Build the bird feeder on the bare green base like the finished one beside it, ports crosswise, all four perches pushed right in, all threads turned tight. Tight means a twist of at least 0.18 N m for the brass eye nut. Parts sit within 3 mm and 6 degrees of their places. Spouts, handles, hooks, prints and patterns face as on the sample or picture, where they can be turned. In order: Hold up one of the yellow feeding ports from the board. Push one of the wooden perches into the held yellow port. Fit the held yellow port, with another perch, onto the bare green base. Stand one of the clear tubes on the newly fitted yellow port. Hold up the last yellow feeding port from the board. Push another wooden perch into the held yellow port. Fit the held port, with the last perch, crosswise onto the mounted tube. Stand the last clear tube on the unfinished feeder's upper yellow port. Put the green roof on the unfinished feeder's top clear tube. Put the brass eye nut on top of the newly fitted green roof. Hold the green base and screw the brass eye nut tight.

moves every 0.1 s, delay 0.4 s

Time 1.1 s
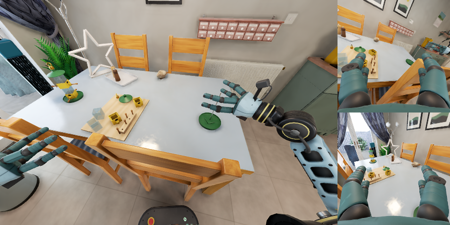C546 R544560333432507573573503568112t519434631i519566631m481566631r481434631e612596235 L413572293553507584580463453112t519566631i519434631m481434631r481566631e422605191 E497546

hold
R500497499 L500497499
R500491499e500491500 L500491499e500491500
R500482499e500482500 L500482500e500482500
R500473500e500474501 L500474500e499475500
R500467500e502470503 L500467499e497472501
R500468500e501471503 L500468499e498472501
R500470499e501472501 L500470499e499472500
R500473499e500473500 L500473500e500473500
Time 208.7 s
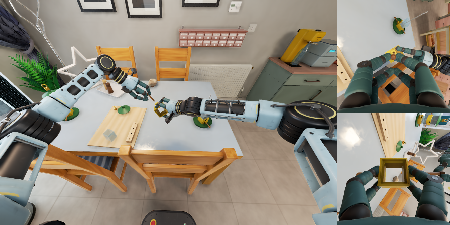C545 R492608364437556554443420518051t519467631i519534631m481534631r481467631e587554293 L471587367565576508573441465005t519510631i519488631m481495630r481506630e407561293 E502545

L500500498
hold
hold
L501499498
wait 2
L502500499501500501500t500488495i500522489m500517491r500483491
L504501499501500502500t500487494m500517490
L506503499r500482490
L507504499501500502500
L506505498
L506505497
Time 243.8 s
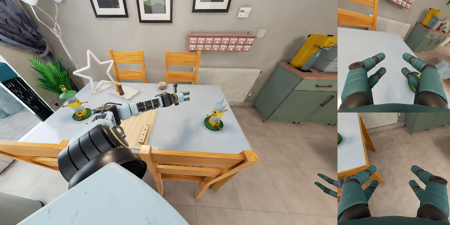C543 R662625279528567569593500463071t519456631i519544631m481543631r481456631e610562179 L524615418557533575581461456035t519526631i519474631m481474631r481526631e435588326 E549543

L442509525485477487500e528525488
L442511524483478489500e531518495
L443512522481479492500e526508504
L443514519479480495500e519496513
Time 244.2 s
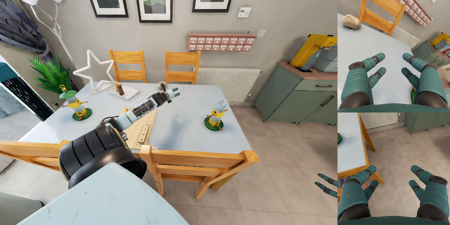C543 R662625279528567569593499463071t519456631i519544631m481543631r481456631e610562179 L505616429542533584580442483035t519526631i519474631m481474631r481526631e438599319 E549543

L443516516478480500500e512487520
L443517513478481505500e508480523
L444519510479483510500
L445521505480486516500
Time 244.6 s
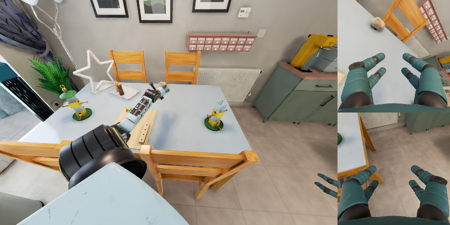C543 R662626279528567569593499463071t519456631i519544631m481543631r481456631e610562179 L486620437526545585573433514036t519526631i519474631m481474631r481526631e445602319 E549543

L447523500481490521500
L448525494483494525500
L449526489486499527500
L450527483489502527500
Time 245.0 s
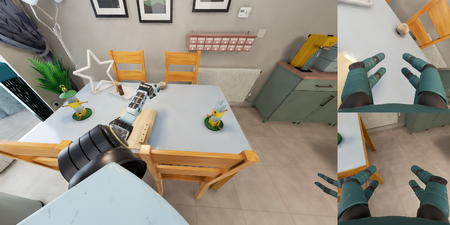C543 R662625279528567569593499463071t519456631i519544631m481543631r481456631e610562179 L464627442503567574571447546036t519526631i519474631m481474631r481526631e447595326 E549543

L450526479491505526500
L452525477492505521500
L456521477494504516500e476502486
L463516479496502510500
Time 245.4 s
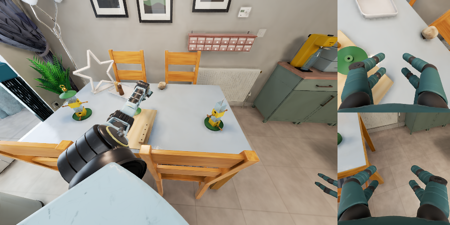C544 R662625279528567569593499463071t519456631i519544631m481543631r481456631e610562179 L449635440482575563579473555036t519526631i519474631m481474631r481526631e446591329 E549543

L472511482
L483506488
hold
hold
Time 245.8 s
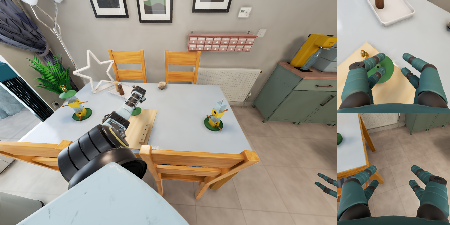C544 R662625279528567569593499463071t519456631i519544631m481543631r481456631e610562179 L433643433468575558585496552036t519526631i519474631m481474631r481526631e439592325 E549543

hold
hold
hold
hold
